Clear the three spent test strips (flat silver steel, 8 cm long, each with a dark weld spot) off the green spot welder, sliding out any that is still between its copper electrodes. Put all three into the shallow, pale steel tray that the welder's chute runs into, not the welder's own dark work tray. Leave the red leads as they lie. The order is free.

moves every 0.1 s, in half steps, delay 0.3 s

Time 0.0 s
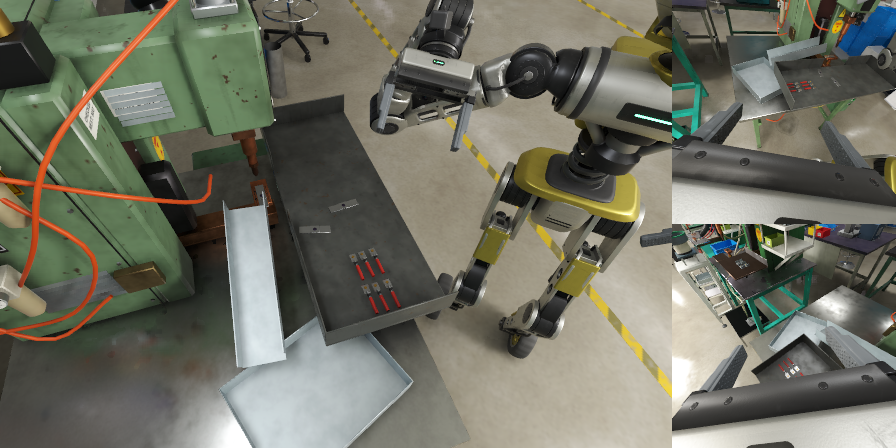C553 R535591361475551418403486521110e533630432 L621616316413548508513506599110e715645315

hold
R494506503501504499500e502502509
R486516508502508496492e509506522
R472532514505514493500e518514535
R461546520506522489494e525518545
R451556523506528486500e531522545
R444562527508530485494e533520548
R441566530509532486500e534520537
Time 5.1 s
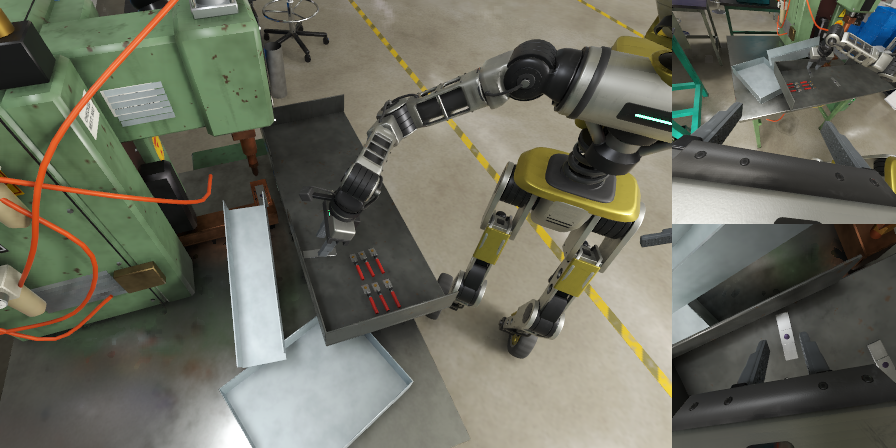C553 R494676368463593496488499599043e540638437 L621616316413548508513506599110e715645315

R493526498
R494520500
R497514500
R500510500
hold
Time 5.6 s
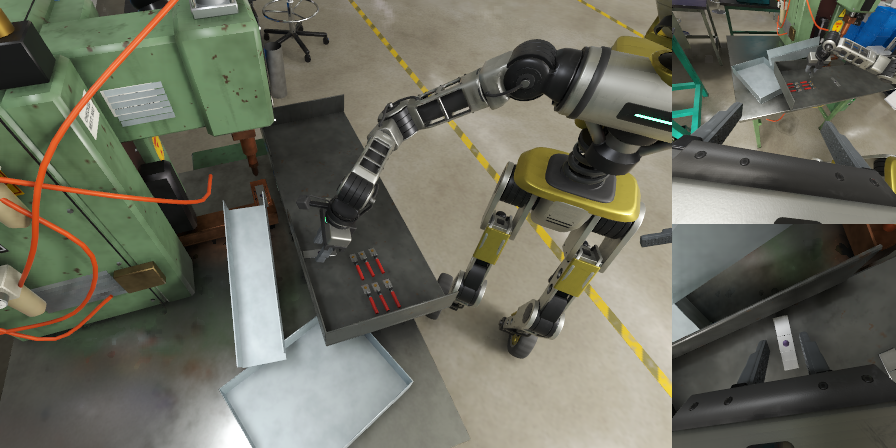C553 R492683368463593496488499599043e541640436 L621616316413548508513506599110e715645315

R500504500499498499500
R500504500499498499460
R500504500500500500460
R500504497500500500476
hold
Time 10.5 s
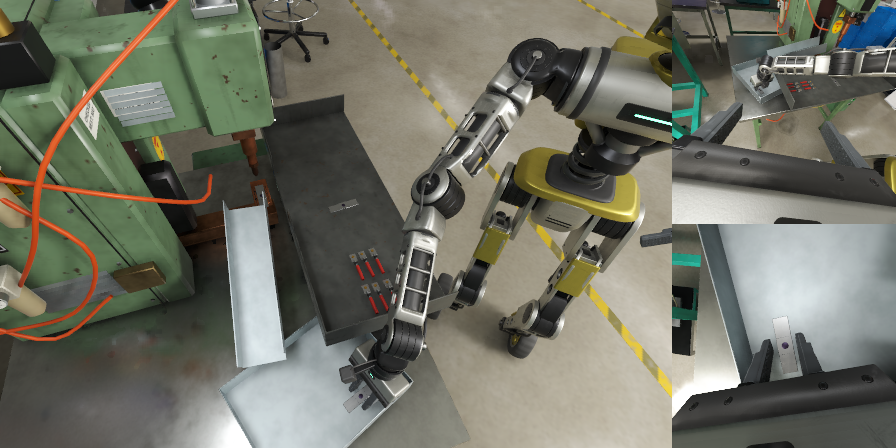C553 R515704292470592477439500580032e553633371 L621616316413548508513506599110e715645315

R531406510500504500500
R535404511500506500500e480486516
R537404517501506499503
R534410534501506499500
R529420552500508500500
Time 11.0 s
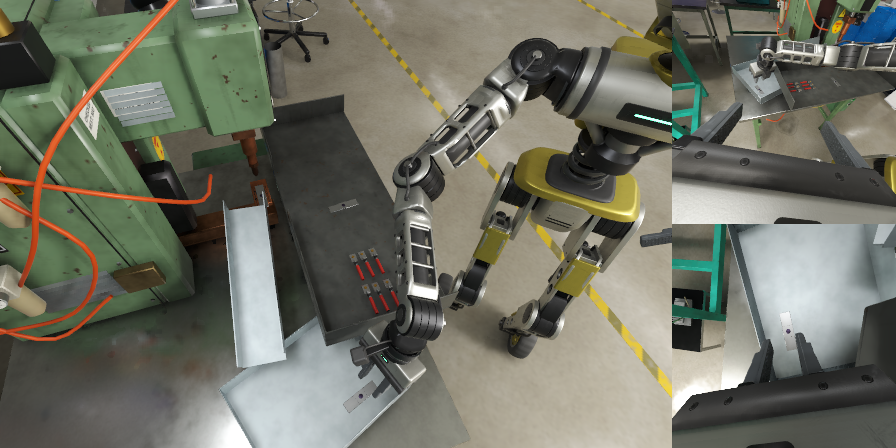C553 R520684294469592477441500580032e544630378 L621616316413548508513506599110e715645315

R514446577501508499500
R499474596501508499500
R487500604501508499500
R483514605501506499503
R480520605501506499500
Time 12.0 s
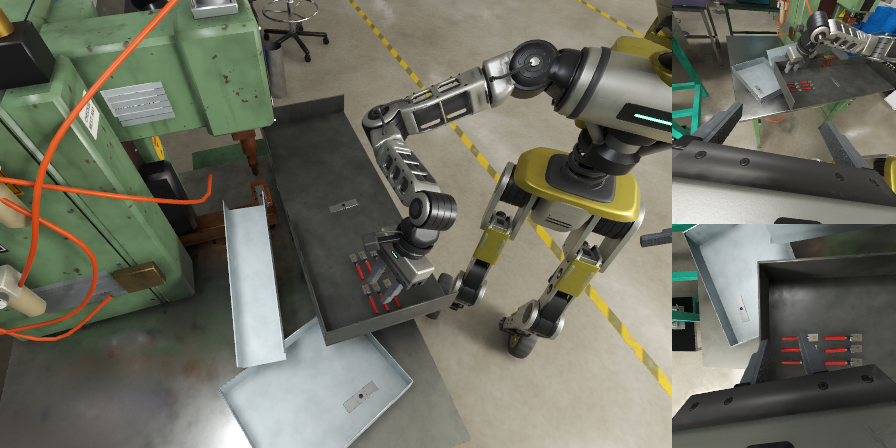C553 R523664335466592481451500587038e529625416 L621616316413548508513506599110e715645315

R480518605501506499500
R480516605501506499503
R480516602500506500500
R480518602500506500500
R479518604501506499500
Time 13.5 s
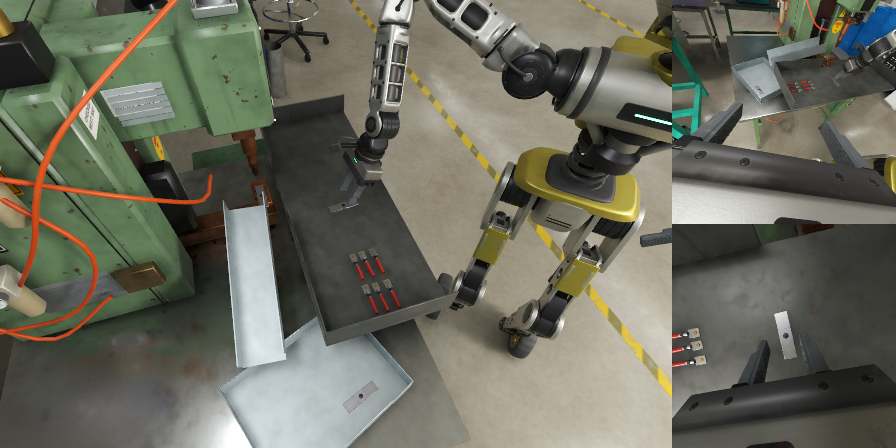C553 R509676407465593486463500593042e539565453 L621616316413548508513506599110e715645315

R492522497500498500500
R490528495
R492530497500498500500
R492526497
R494520497
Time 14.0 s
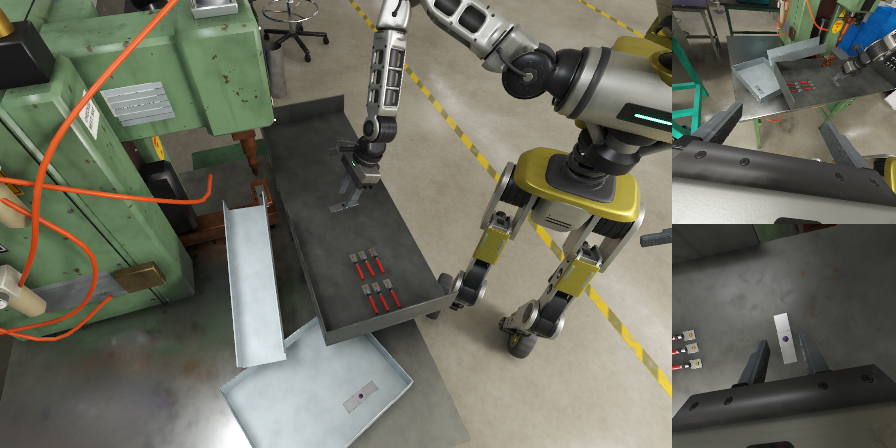C553 R507679407465593486463500593042e538568453 L621616316413548508513506599110e715645315

R499512499
R500506500
hold
hold
R500504500500500500460
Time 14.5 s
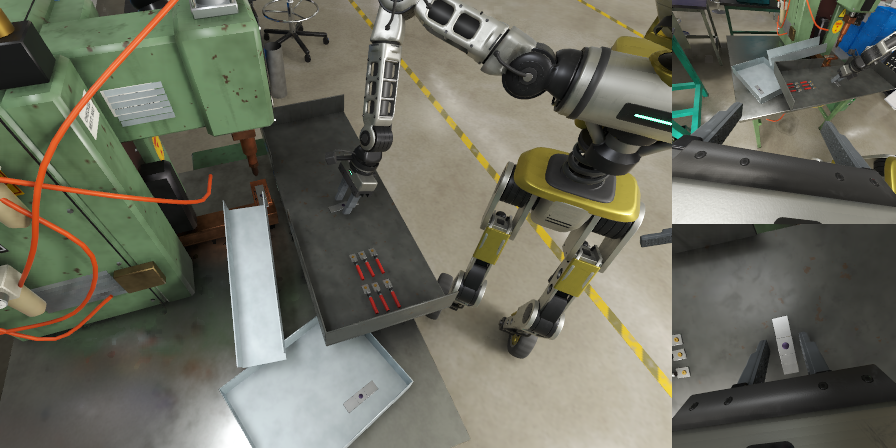C553 R506685406465593486462500592042e535574453 L621616316413548508513506599110e715645315

R500504500500500500460
R500504500501500499477
hold
hold
hold
hold
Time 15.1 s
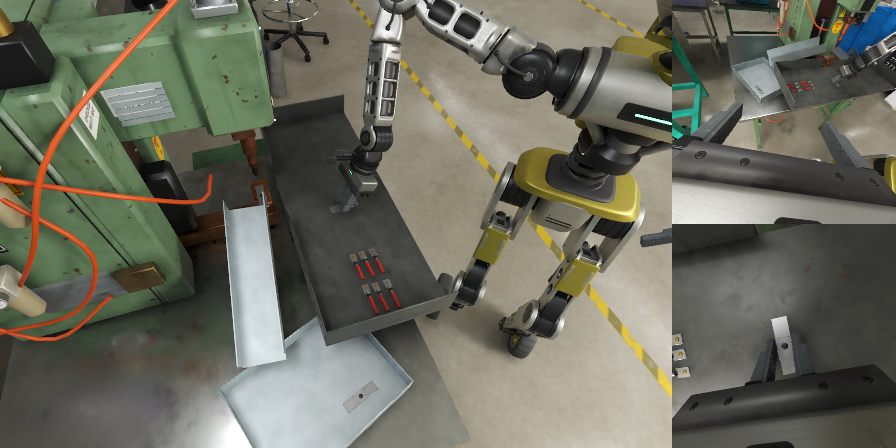C553 R506685406465593486462500592021e535574453 L621616316413548508513506599110e715645315

hold
R500488500
R500472494
R504458478
R508454455
R510460431500498500500
R514472411
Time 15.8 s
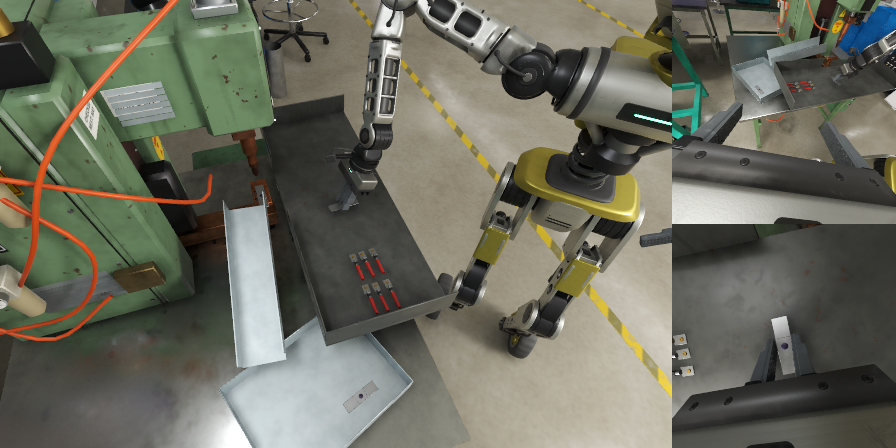C553 R506682406465593486462499592021e536571453 L621616316413548508513506599110e715645315

R515476402500498500500
R514476400500496500500
R514476400
R514476400497498500500
R515476402499498501500
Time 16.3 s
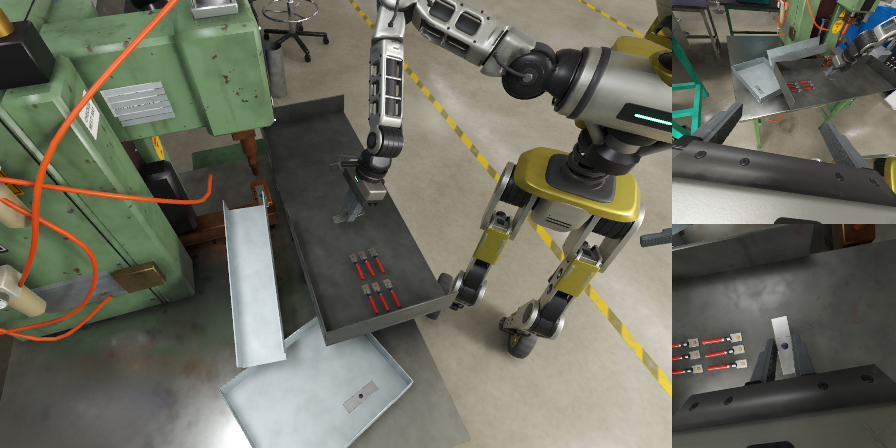C553 R509672386466593486461499592021e533577450 L621616316413548508513506599110e715645315

R514476403500498500500
R513476401500498500500
R514476400500496500500
R517476400
R518476402
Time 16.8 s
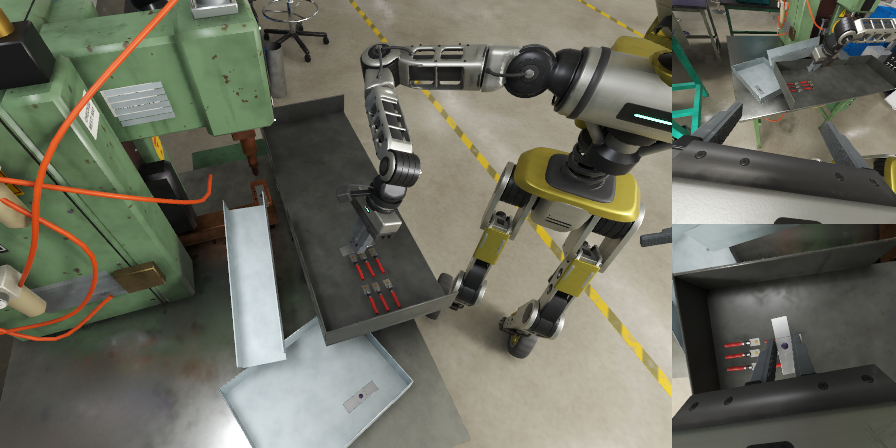C553 R514665358467593485458500591021e528610439 L621616316413548508513506599110e715645315

R517476400499498501500
R517476400499496501500
R515478402500496500500e517492400
R515482402e518478405
R513494401499496501500
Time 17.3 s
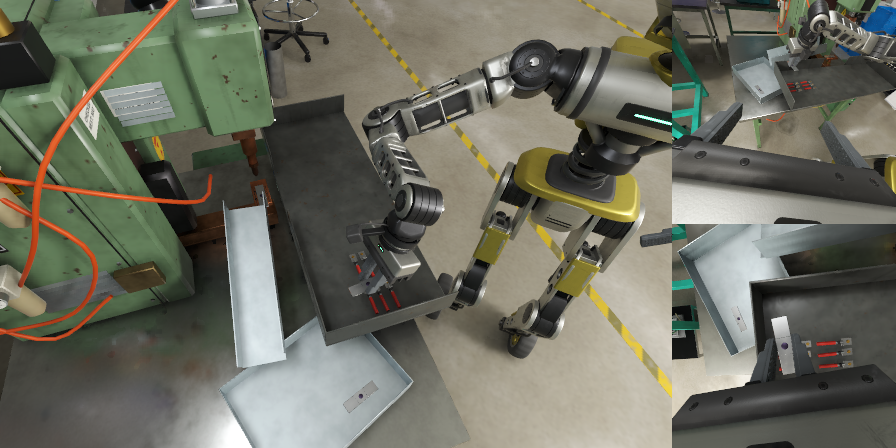C553 R518659331467593484456500590021e530626409 L621616316413548508513507599110e715645315

R507514404
R501546421497496500500
R494574440499496499500
R487594465
R484602485499498501500
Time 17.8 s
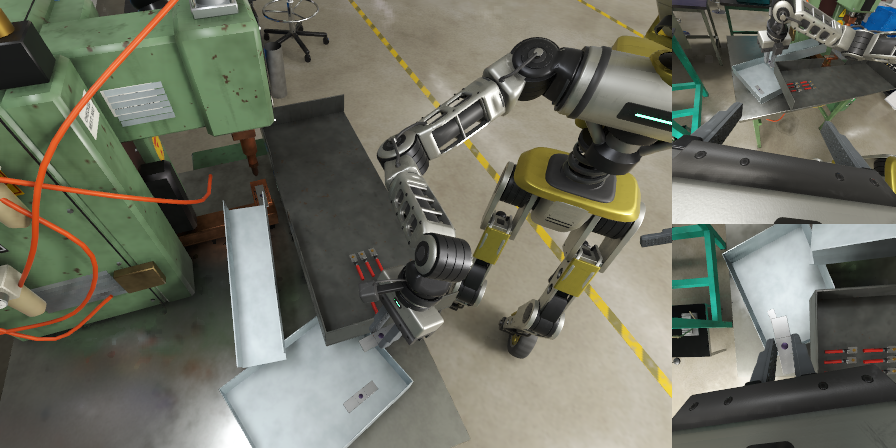C553 R522656304467593484454499589021e537623383 L621616316413548508513507599110e715645315

R482604495499496501500
R483602499
R484594501
R486584502
R489568500
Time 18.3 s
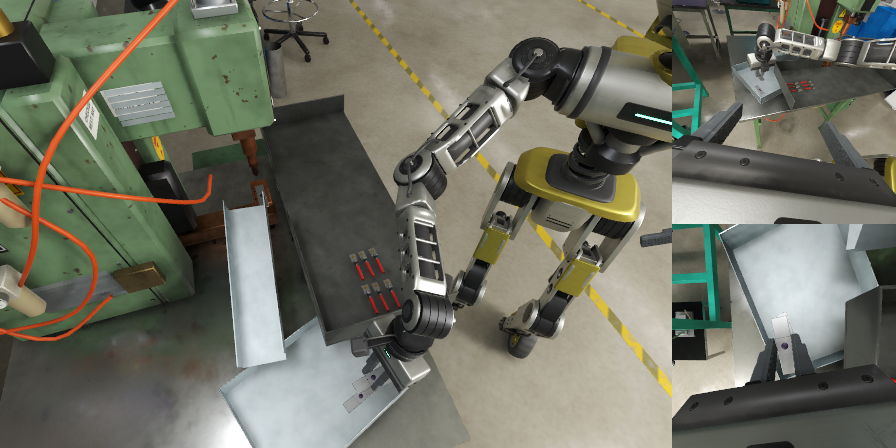C553 R519680294468593482451499587021e545628375 L621616316413548508513506599110e715645315

R492556500
R492540500
R494528500500500500511
R499514499
R500504500
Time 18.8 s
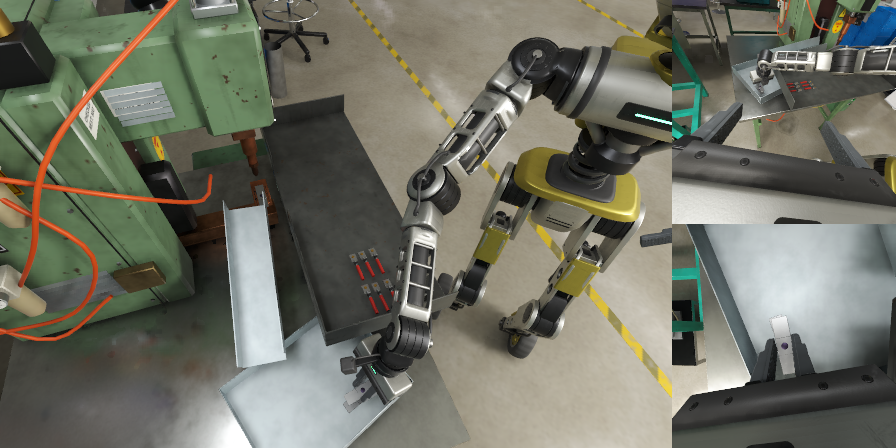C553 R515701294468593482450500587021e552632371 L621616316413548508513506599110e715645315

hold
hold
hold
R501484501
R504466502
R508446503
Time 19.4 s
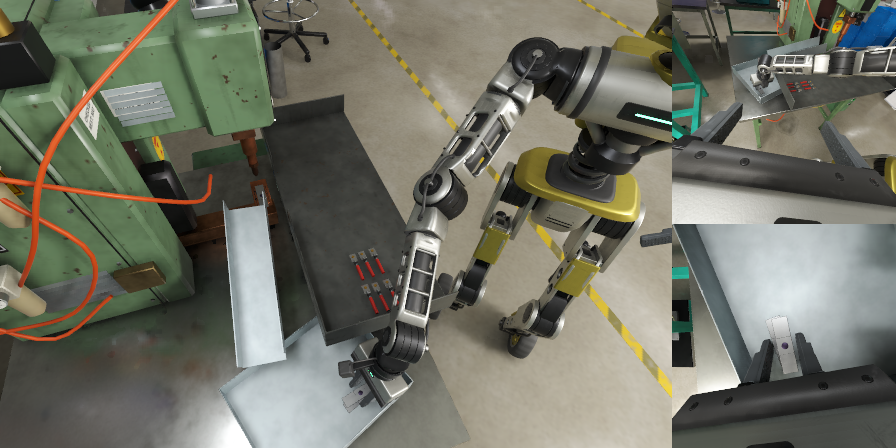C553 R515705294468593482450500587032e554632369 L621616316413548508513506599110e715645315

R510428502500500500504
R507412502499500501500
R503402500497502506504
R499396501497504508500
R497396506497504508506e478478512
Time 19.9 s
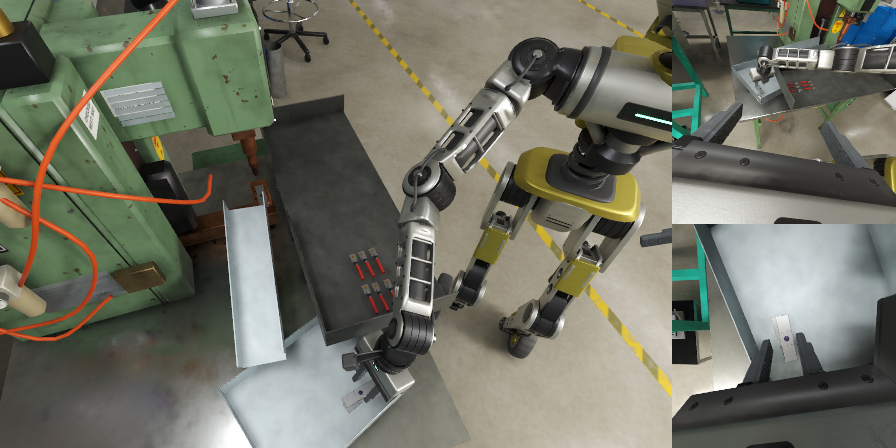C553 R516693294468593482450500587036e548631374 L621616316413548508513506599110e715645315

R489404526495504510500
R480420549495506513505
R473448574497506511500
R469478591497504508504
R465496598497504508500
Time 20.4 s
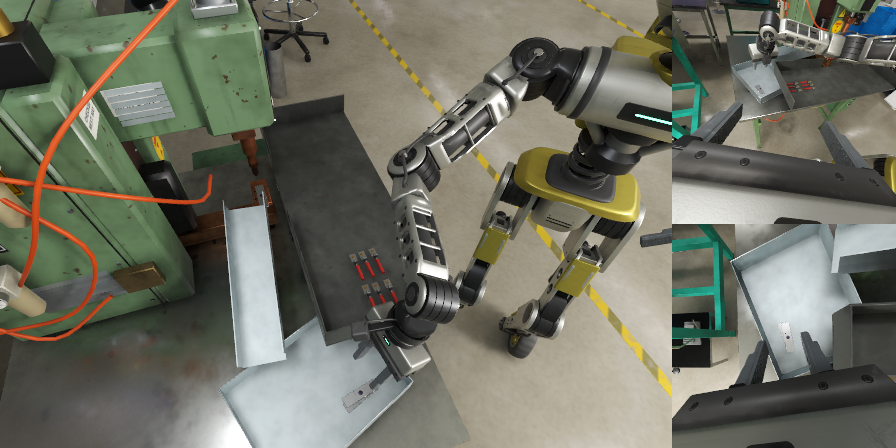C553 R516665297460589479453500588046e540625380 L621616316413548508513506599110e715645315

R465504600497504508505
R465506600497504508500
R466506602497504508504
R467506601497504508500
R466506599497504508505
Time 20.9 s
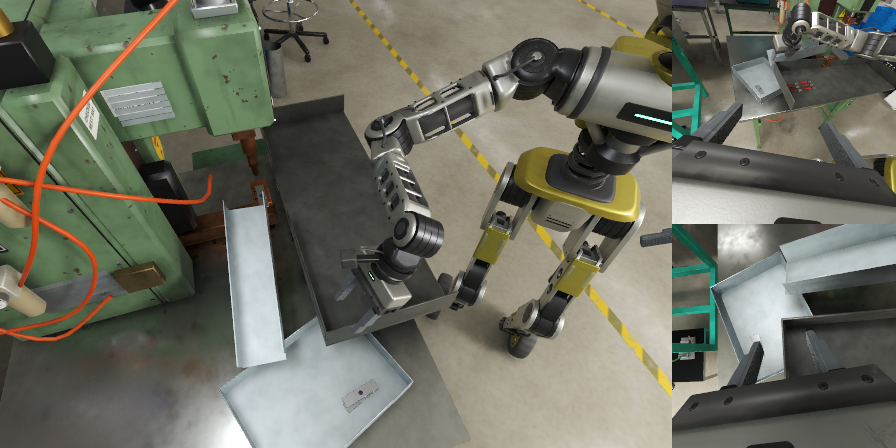C553 R507658321451584478457499590060e530624404 L621616316413548508513506599110e715645315

R465506600497504508500
R465506600497504508504
R466504599497504508500
R467504601497504508504
R466504602497504508500
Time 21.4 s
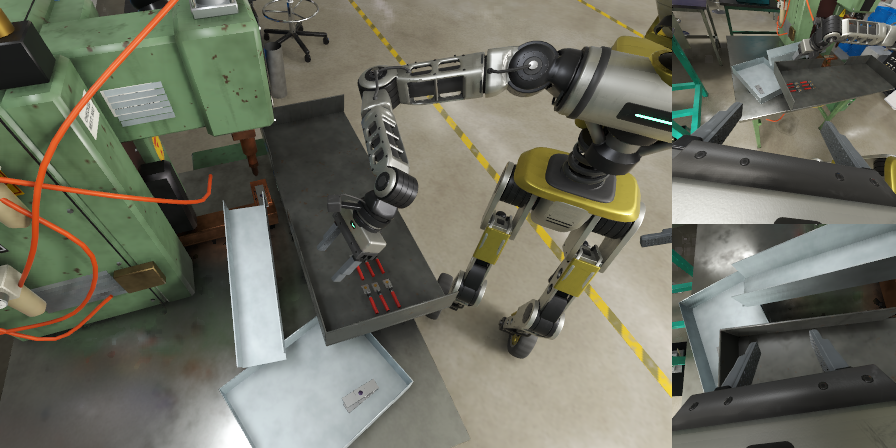C553 R497660349443579477460499592069e527612434 L621616316413548508513506599110e715645315

R465504600497504508505
R465504600497504508500
R468504598497504508504
R477504575497504506500
R482502552498502504500
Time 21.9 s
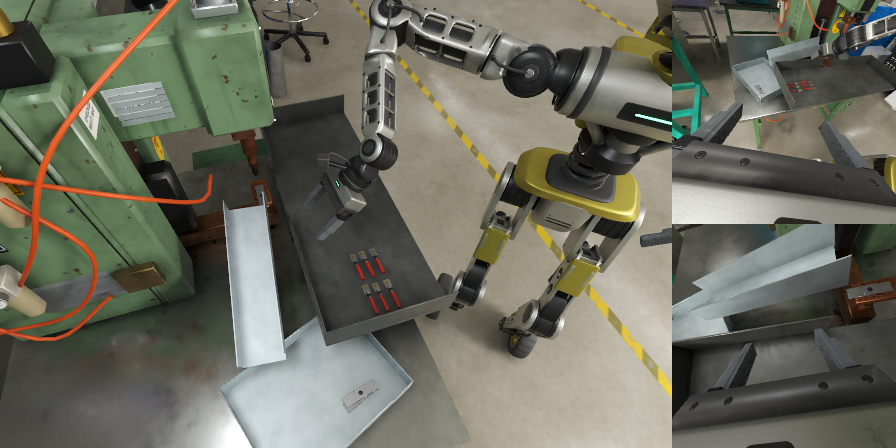C553 R488661376436573476464499593082e532583451 L621616316413548508513506599110e715645315

R484502542498502504500e516500523
R484500542498502504500e524520543
R483500540498502504505e526534549
R476504541498502504500e526544546
R470508541498502504500e526550544
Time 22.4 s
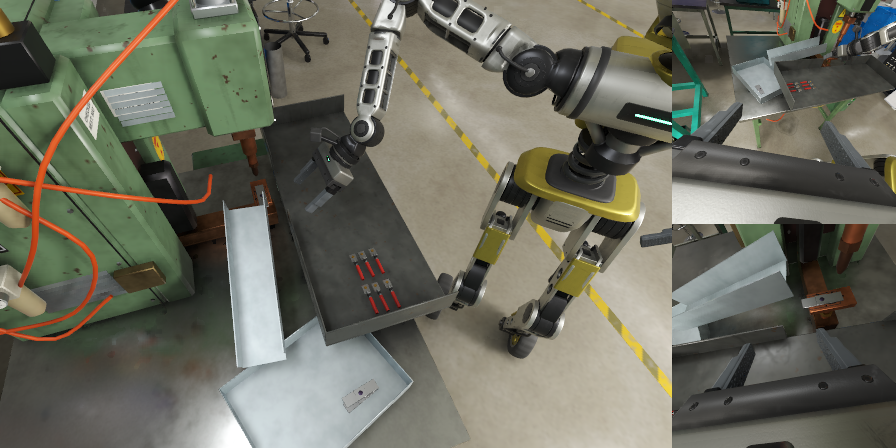C553 R481662396431569476466499594086e538573456 L621616316413548508513506599110e715645315

R466510542500502506500e527550541
R459512535498502504500e512542519
R444518519e489530494
R439522505e474516475
R452516495 Le500500500
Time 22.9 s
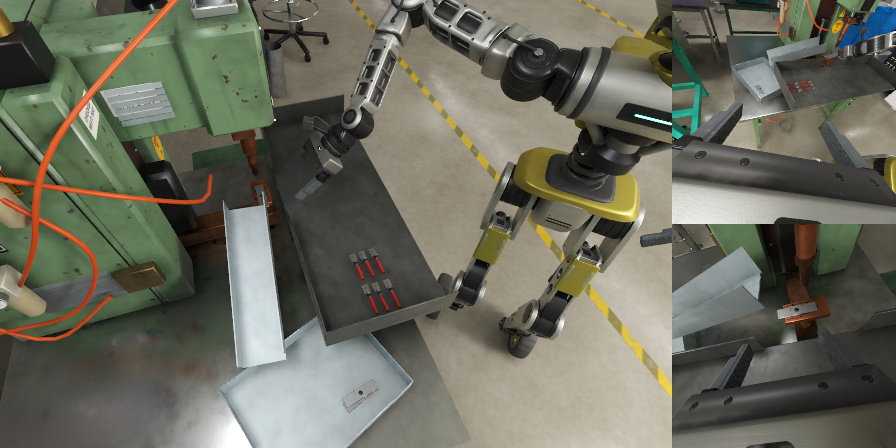C553 R474663407428565476468499595091e545584469 L621616316413548508513506599110e715645315

R473510495
R489500497
hold
hold
hold
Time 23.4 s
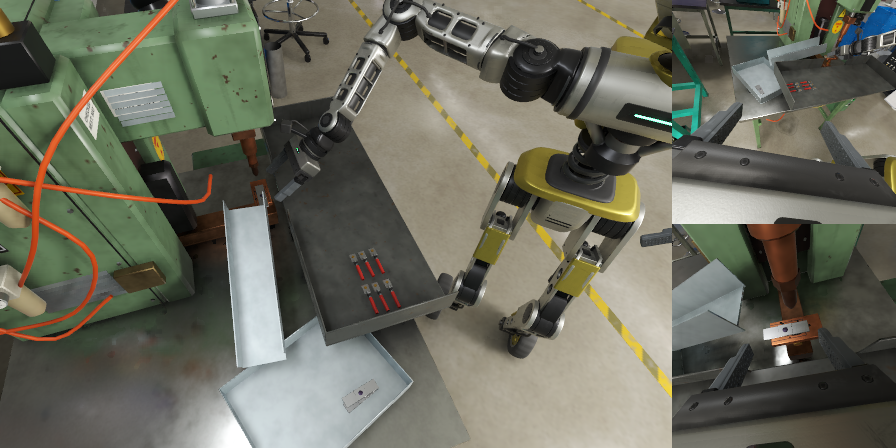C553 R461668409428565476468500595091e540589464 L621616316413548508513506599110e715645315

R487506498
R475514493500502500500
R471520489
R472520490
R476518492
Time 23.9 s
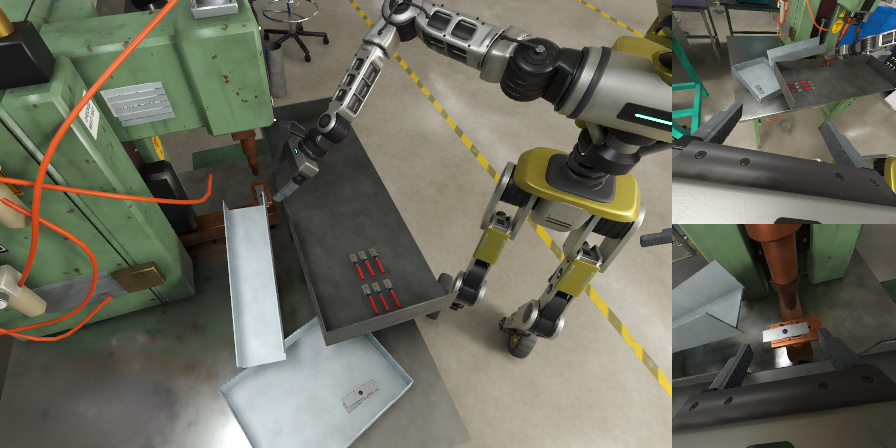C553 R460668409427564476468500595091e540589463 L621616316413548508513506599110e715645315

R483516494
R490510498
R497506500
hold
hold
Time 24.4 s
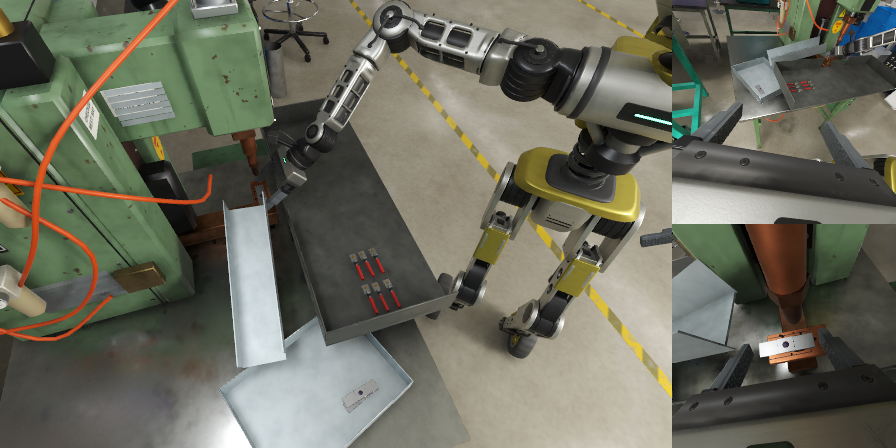C553 R453673406427565476469500595091e535593457 L621616316413548508513506599110e715645315

hold
R500502500500500500460
R500502500500500500460
R502502496499500499460
R500502497499500499490
R501502499500500500490
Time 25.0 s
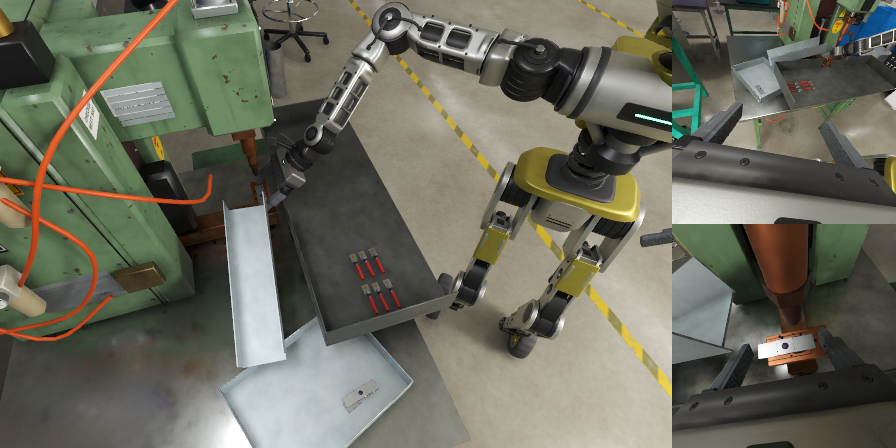C553 R453674407427564477469499595081e534593457 L621616316413548508513506599110e715645315

R500502500500500500490
hold
hold
hold
hold
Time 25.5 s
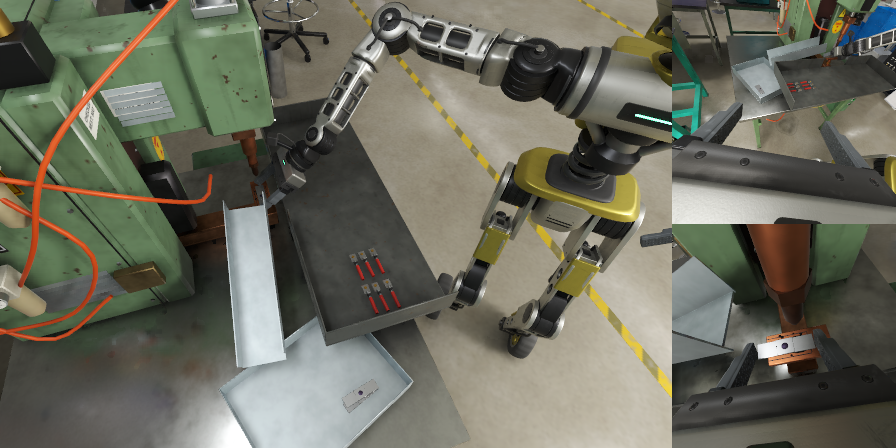C553 R453674406427564477469499595079e534593457 L621616316413548508513506599110e715645315

R513496505
R528490510
R542488516e531502542 Le500502500
R553490514e540516553
R561492501e536514545
R564488487500500497500e527506532
R565482462500500494500
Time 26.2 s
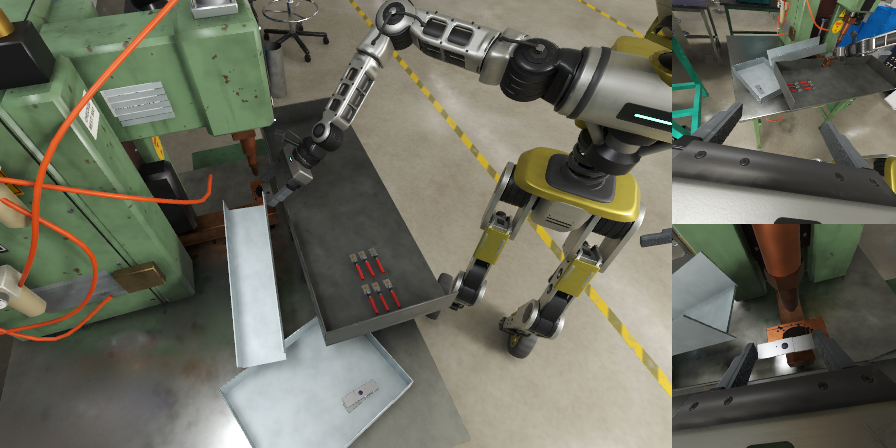C553 R459672408427564477469499595079e538592462 L621616316413548508513506599110e715645315

R566478442502500493500
R568474429503500494500
R571474427502500493500
R573474425502500493500
R573474425502500493500
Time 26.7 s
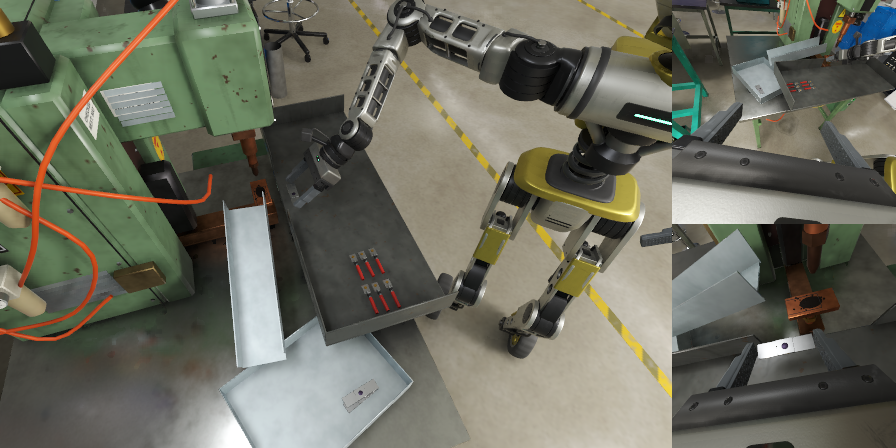C553 R476668401429567477470500595079e544594468 L621616316413548508513506599110e714645315

R573472425502500493500
R570472425502500493500
R563476421502500493500
R557478415502500493500
R548482407502500493500
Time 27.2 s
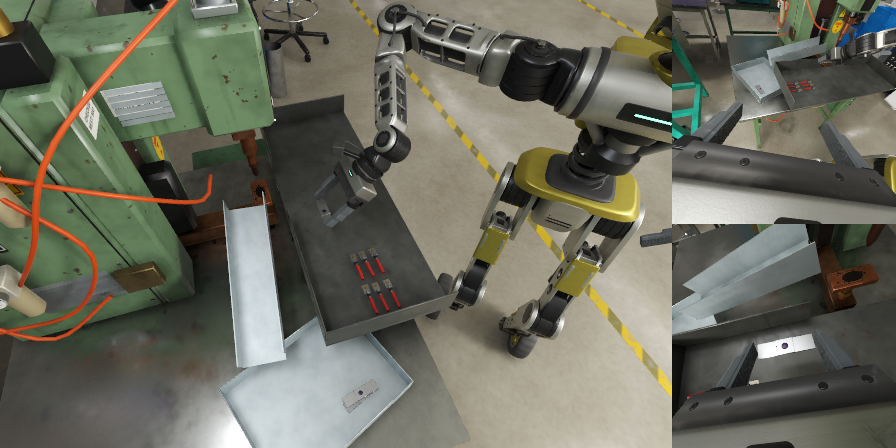C553 R497661381433572479470500595079e536595460 L621616316413548508513506599110e715645315

R534486401502500493500
R519492396500500492500e471494388
R507498396500500492500e482490389
R496500395502500493500
R489504396502498493500
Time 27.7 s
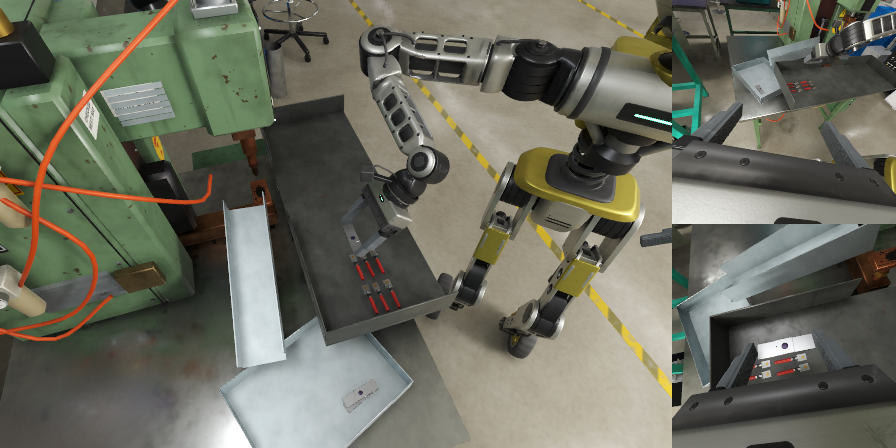C553 R511655357438576480470500595079e525597435 L621616316413548508513506599110e715645315

R486504396502498493500
R485504395502500493500
R485508395500500494500
R486514396499500493500e528504409
R486532405500498492500
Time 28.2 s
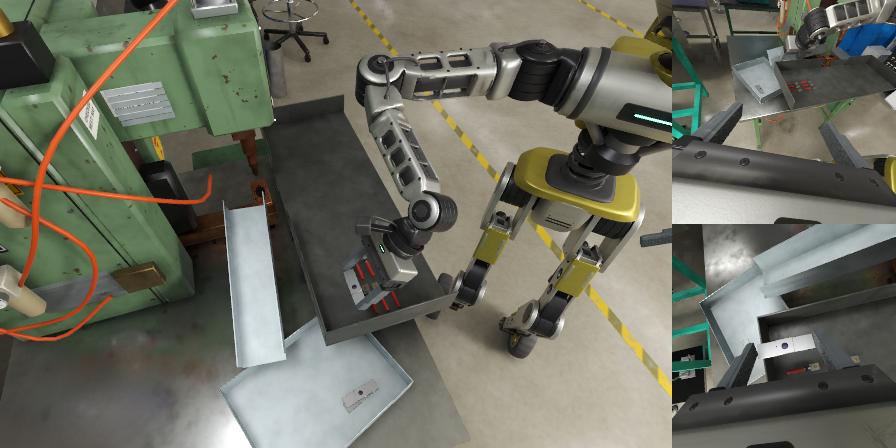C553 R510655328444581482470501595079e523596406 L621616316413548508513506599110e715645315

R487550415502498493500
R490576436
R493592457
R495592480
R497584497
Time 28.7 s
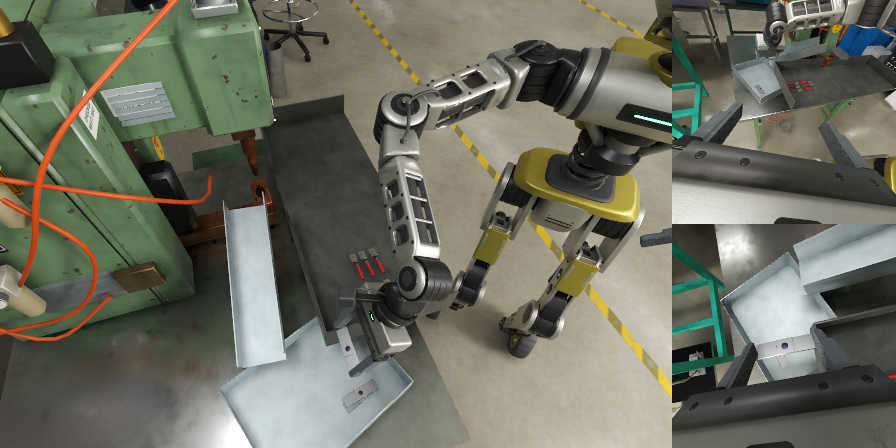C553 R507662300451585484470501595079e532600380 L621616316413548508513506599110e714645315

R498564504
R498540504
R499518501
hold
hold
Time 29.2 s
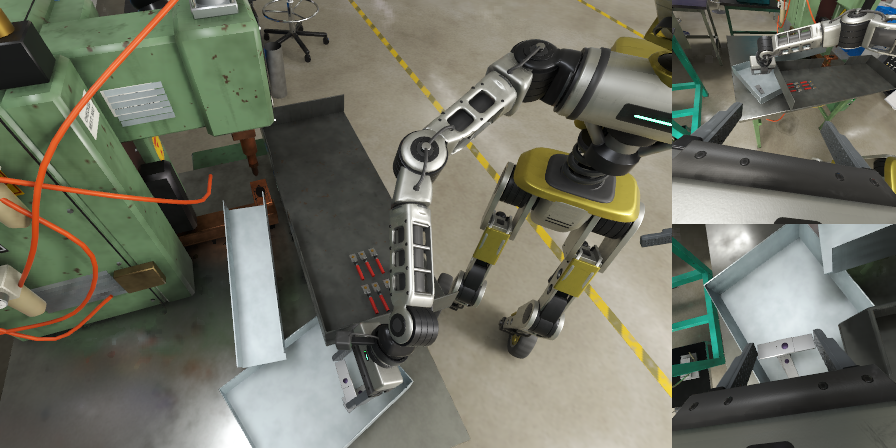C553 R506685295451585483470501595079e541612371 L621616316413548508513506599110e714645315

hold
R497512500500502500500
R499528499501502499500
R501544499501502499500
R503552503
